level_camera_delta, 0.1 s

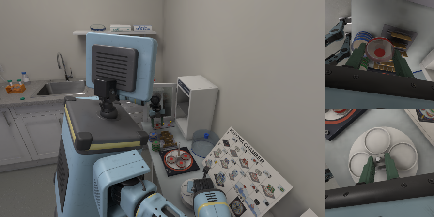R 190 779 577, 7 81 58, 99 2 -16, 22. L -23 744 1085, 6 99 -14, 96 -2 28, 58. Base. Camera 850, 1 49 87, 100 -2 0

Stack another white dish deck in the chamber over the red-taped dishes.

R500501500500500500492 L540496464500500500495
